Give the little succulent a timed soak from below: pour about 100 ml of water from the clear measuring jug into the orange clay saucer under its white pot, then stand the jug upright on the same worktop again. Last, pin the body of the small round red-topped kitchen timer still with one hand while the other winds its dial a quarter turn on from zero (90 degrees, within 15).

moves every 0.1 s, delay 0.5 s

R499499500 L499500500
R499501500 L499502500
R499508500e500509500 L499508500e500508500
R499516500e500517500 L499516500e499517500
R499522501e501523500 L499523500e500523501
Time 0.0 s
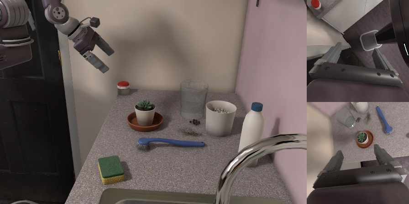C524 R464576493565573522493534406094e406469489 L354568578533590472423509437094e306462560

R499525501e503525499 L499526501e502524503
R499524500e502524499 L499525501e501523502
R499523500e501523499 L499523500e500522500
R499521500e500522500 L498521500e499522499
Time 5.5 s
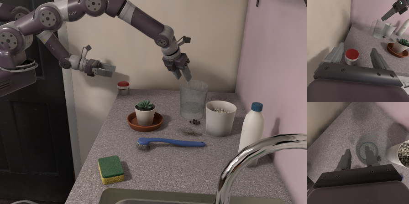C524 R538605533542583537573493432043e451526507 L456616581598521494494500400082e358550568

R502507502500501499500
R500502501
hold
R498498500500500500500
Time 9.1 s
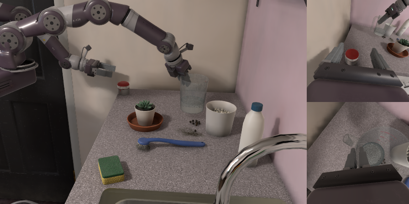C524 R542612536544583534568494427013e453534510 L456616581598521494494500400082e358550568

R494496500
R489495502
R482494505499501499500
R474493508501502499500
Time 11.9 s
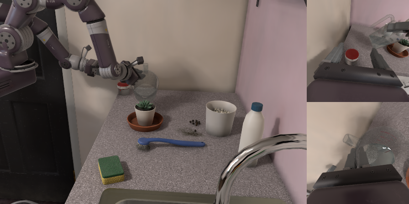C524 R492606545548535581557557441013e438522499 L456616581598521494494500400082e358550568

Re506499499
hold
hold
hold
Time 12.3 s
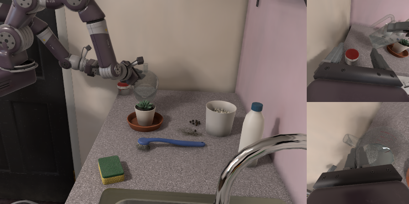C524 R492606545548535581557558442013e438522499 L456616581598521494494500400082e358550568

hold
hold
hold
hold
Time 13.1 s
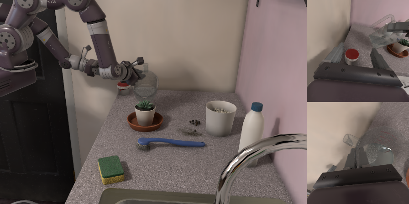C524 R492606545548534581557558442013e439522499 L456616581598521494494500400082e358550568

R498496501505500500500
R499497498506500500500
R499498496507500500500
R498499494507500500500
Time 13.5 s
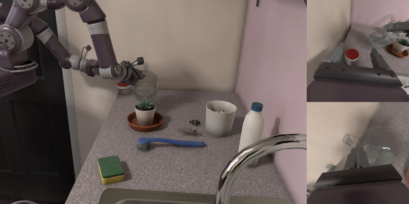C524 R492606545548534581557558442013e439522499 L456616581598521494494500400082e358550568

R498499494507501500500
R498499495506501500500
R499499496505500499500
R499499497504500499500
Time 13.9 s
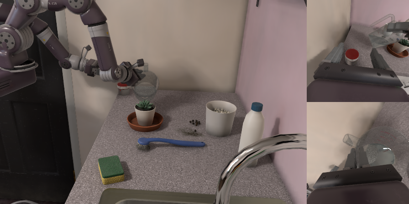C524 R492606546548530583557562445013e440524498 L456616581598521494494500400082e358550568

hold
R498498498502500500500
R498497498503500500500
R498498497503500499500
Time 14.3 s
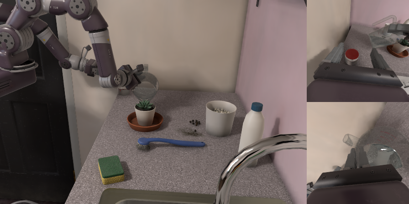C524 R492606543548521585556567452013e442528496 L456616581598521494494500400082e358550568

R499498497503500499500
R499498497503500500500
R498498498503500500500
R498498498503500499500
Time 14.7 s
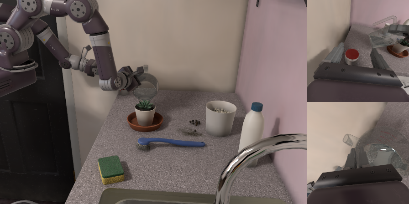C524 R492607543548519586556569454013e442530495 L456616581598521494494500400082e358550568

R498498497503500499500
R499497497503500499500
R499497497503500500500
R498497498503500500500
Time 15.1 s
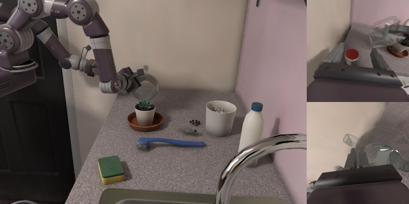C524 R492607542548515587556571457013e443532494 L456616581598521494494500400082e358550568

R498497498
R498497497503500499500
R498497497503500499500
R499497497503501500500
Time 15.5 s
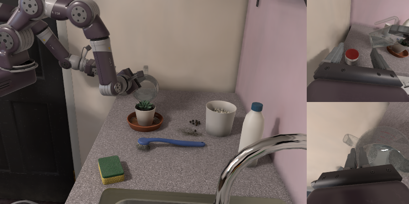C524 R492607541548512587556572460013e444534493 L456616581598521494494500400082e358550568

R499497498503500500500
R498497498
hold
hold
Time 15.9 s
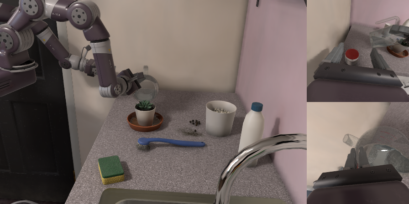C524 R492606540548509588556574462013e444535492 L456616581598521494494500400082e358550568

hold
hold
hold
hold
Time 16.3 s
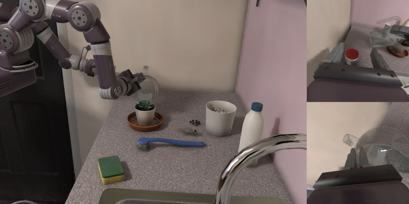C524 R492606539547507588556575464013e444537491 L456616581598521494494500400082e358550568

hold
hold
hold
hold
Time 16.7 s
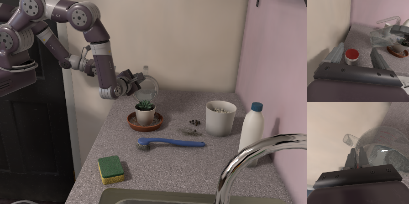C524 R492606539548507588556575464013e444536491 L456616581598521494494500400082e358550568

hold
R498498501499500499500
R498499503497500499500
R498499504495500499500
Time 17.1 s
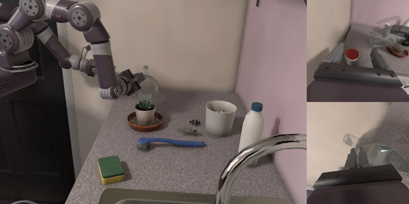C524 R492606539548507588556575464013e444536491 L456616581598521494494500400082e358550568

R498499506494500499500
R498497507492500499500
R498496508490500500500
R498495508489500499500
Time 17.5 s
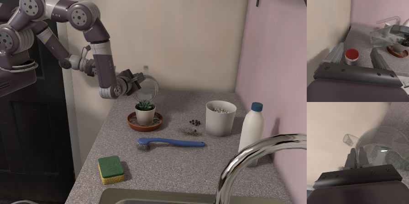C524 R492606540548508588556574463013e444536491 L456616581598521494494500400082e358550568

R498495508489499499500
R498496506491499499500
R498496504494500499500
R499497502497500499500
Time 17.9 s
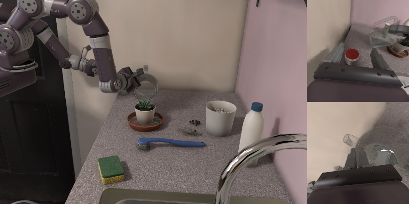C524 R492606543548518586556569454013e443532494 L456616581598521494494500400082e358550568

R499497500
hold
hold
hold
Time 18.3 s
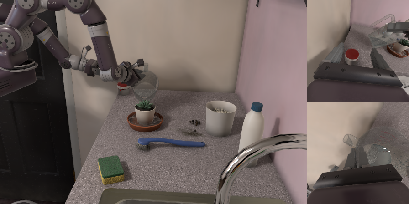C524 R492606546548531582557561444013e440524499 L456616581598520494494500400082e358550568

hold
hold
hold
hold
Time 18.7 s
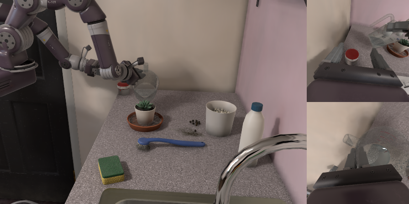C524 R492605546548533582557560443013e439522499 L456616581598521494494500400082e358550568

R498498499500500500500
hold
hold
hold
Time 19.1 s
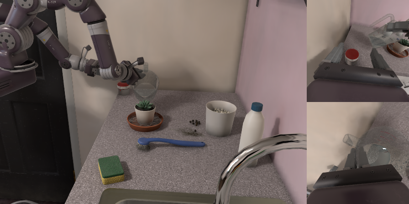C524 R492605546548533582557560443013e439522499 L456616581598521494494500400082e358550568

hold
hold
hold
hold
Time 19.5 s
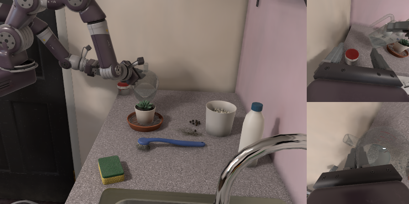C524 R492606546547533582556560443013e439522499 L456616581598521494494500400082e358550568

hold
hold
hold
hold
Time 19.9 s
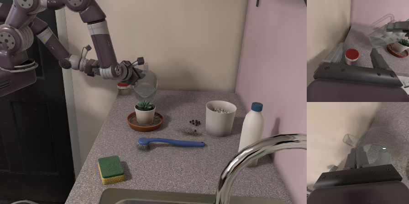C524 R492606546547533582556560443013e439522499 L456616581598521494494500400082e358550568

hold
hold
hold
hold
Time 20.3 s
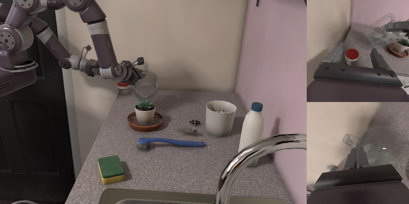C524 R492606546547533582556560443013e439522499 L456616581598521494494500400082e358550568

hold
hold
hold
hold
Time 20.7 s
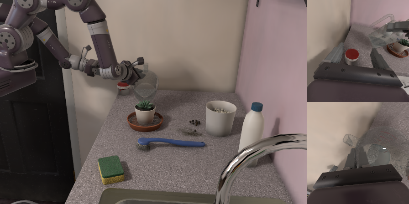C524 R492606546547533582556560443013e439522499 L456616581598521494494500400082e358550568

hold
hold
hold
hold
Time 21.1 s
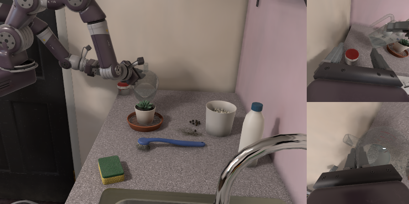C524 R492606546547533582556560443013e439522499 L456616581598521494494500400082e358550568

hold
hold
hold
hold
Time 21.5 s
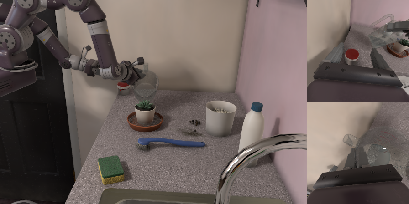C524 R492606546547533582556560443013e439522499 L456616581598521494494500400082e358550568

hold
hold
hold
hold
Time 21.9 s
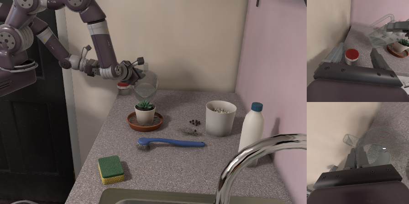C524 R492606546547533582556560443013e439522499 L456616581598521494494500400082e358550568

hold
hold
hold
hold
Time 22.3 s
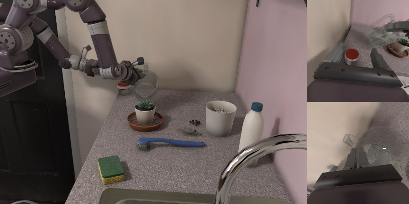C524 R492606546547533582556560443013e439522499 L456616581598521494494500400082e358550568

R498497501498500499500
R499496501496500499500
R500494502493500499500
R502493503489499499500
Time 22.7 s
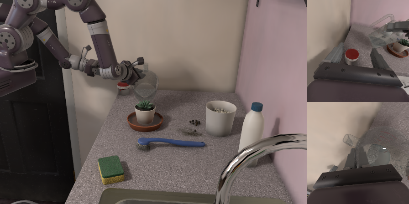C524 R492606546547533582556560443013e439522499 L456616581598521494494500400082e358550568

R507492502486498498500
R512492501484498498500
R518493499483498498500
R522495498483498498500
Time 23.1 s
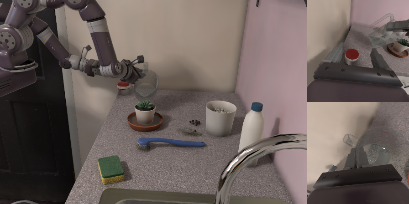C524 R492605547548537580556557440013e438521500 L456616581598521494494500400082e358550568

R525499495484498498500
R528503494484498498500
R531505493484498498500
R534506492483497498500
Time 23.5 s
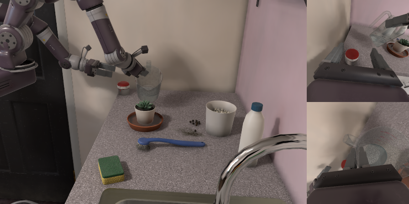C524 R497603548546553571559542430013e435513504 L456616581598520494494500400082e358550568

R537508490483497497500
R540509489484497497500
R542509488486497497500
R543509487488497497500
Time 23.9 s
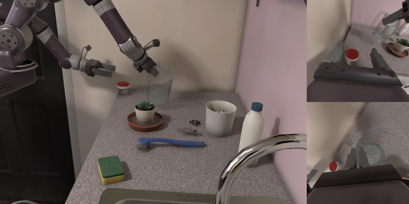C524 R508604546545569557561523424013e436511508 L456616581598521495494500400082e358550568

R538509488492497497500
R530509489496498498500
R517511492498499499500
R506514495
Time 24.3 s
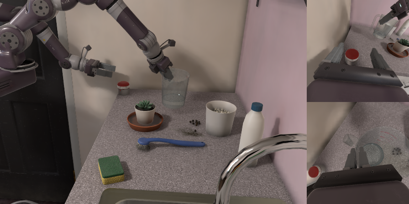C524 R525609542544580540565503424013e444517511 L456616581598521495494500400082e358550568

R500513498
R497509499
R497505499
R497502499
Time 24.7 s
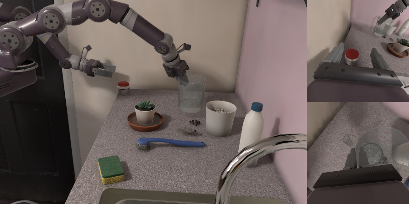C524 R541614537544583534568494427013e452532511 L456616581598521494494500400082e358550568

R498499499
hold
hold
R498499499499500500529
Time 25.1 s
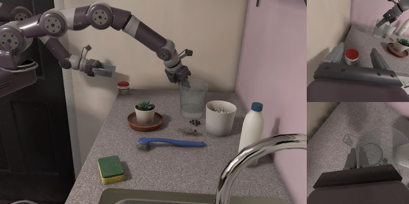C524 R542619537544583534568493427013e454538510 L456616581598521494494500400082e358550568

hold
hold
hold
hold
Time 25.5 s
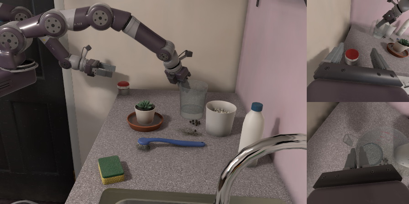C524 R542620536544583534568493427013e455539510 L456616581598521494494500400082e358550568

hold
R497495498500499500528 L499504500
R495490497 L499510500500499500500
R493481496 L500519502500497500500
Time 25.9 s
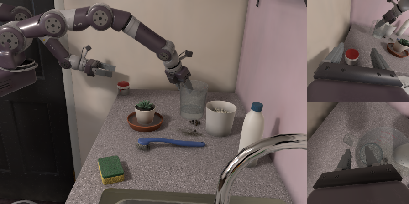C524 R542620536544584533568493427042e455539511 L456616581598520494494500400082e358550568

R492472494 L501527502500496500500
R488466493 L501530502500496500500
R483465494 L500527502500497500500
R476470498500500500500 L499519502501498500500
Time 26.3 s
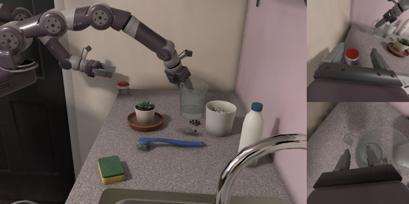C524 R541619536544584533569493428063e455538511 L456617581598521495494500400082e358550568

R471476501 L499511501501498500500e488526493
R475484502 L499505500
R482491502
R491495501
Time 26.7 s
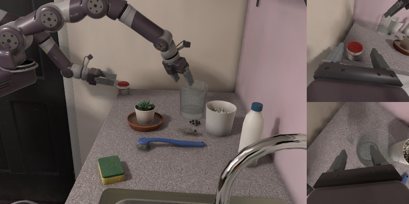C524 R538608534544583533569493428070e451528509 L457629582598521499499500400082e359561567

hold
hold
hold
hold
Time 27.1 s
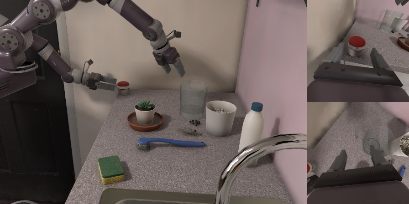C524 R528599534545583533568492427070e444515509 L457633583598521501501501400082e356570565

R499498501501501500500
R501497504502502499500
R504495509504504497500
R507492513507507496500
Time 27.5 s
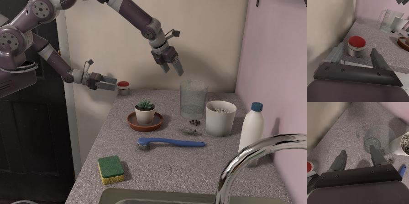C524 R527599535544583533569493428070e442513509 L457634583598521501501501400082e356570565

R509490516509510495500
R511488517510513495500
R512488516511516495500
R512488515511518495500
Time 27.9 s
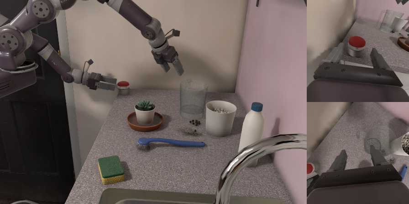C524 R528598536545582534567494426070e443514509 L457634583598521502501501400082e356570565

R509491512511521497500e499500513
R506495508511524499500e498500514
R500500504511526502500e498501514
R493507501510528505500e496503515
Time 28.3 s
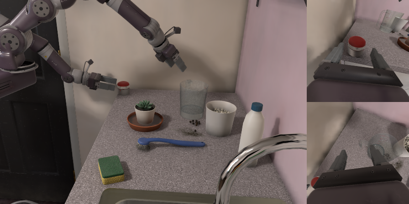C524 R533595543556574536554500416070e442514512 L457634583598521502501501400082e356570565

R484512500509529508500e496502516
R473519499508528513500e495501516
R464524501508527517500e495501516
R454529506508526520500e495502515
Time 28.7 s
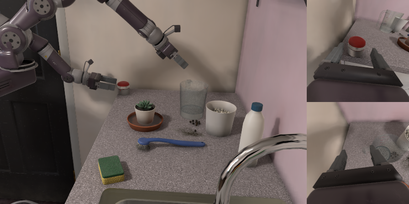C524 R537592548569567527524514404070e441513517 L457634583598521502501501400082e356570565

R445530511507524522500e495503515
R439528517508521525500e494503515
R435525522508519526500
R434520527509516526500
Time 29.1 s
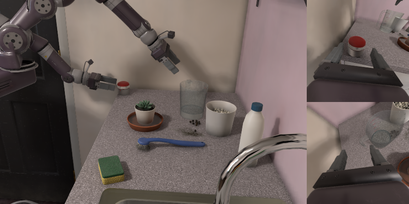C524 R530599548566575508481527406070e439514524 L457634583598521502501501400082e356570565

R436514529509513525500
R441509530509511523500
R448504530509509521500
R455500527509507519500
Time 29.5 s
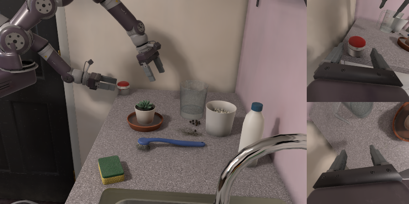C524 R507611554539592500443524422070e436514530 L457634583598521502501501400082e356570565

R463498523508505515500
R472497518506503511500
R482497511504502508500
R491497505
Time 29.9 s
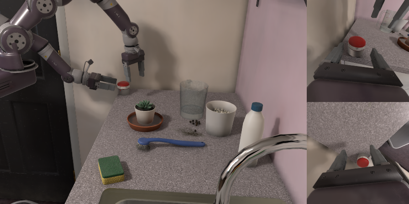C524 R481617567507600508423510437070e433514535 L457634583598521502501501400082e356570565

R497498501
R499499500501500500500
hold
hold
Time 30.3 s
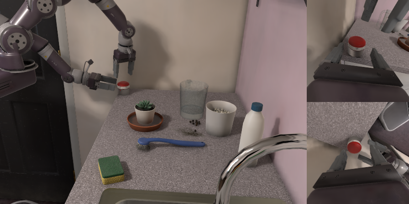C524 R467617576488598517418500443070e431514538 L457634583598521502501501400082e356570565

R499501500 L502500500
R499503502 L507503500
R500507506 L515507501
R500510508501501500500 L520510503
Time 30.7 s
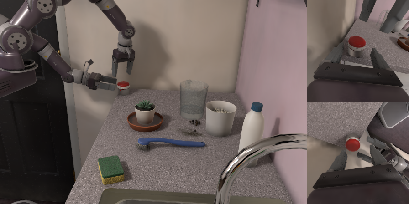C524 R466617577485597519418499443070e431514538 L457634583598521502501501400082e356570565

R500512510 L519512503
R499514510501500499500 L516512502
R499513510502500499500 L509510500
R499511509 L503507499
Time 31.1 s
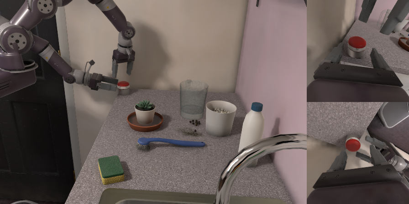C524 R466618578486597519418499443070e432515538 L460635583598521501501500400082e356572565

R499507506 L500504499
R499505504 L499502499
L499500499
hold
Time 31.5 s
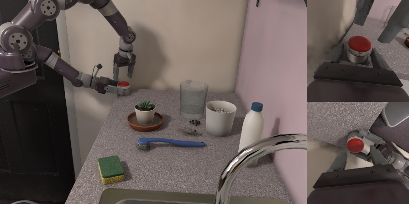C524 R467624582486597520418500443070e433519541 L468640584598521501501500400082e358585565

hold
R498499499
hold
hold
